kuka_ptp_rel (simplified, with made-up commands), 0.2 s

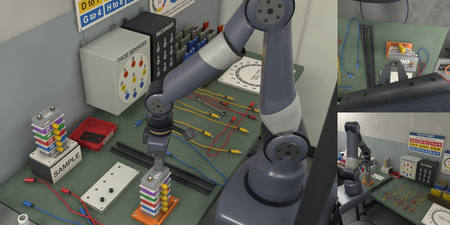R joints -26 20 114 0 46 5, 349 140 167, 0 0 -100, -36 93 0, 20. Torso joints 516. Base. Camera -93 826 943, 42 -69 -59, -85 -52 1

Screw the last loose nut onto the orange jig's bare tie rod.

PTP_REL {A1 0.11, A2 0.02, A3 0.02, A4 0.19, A5 -0.08, A6 -23.25}
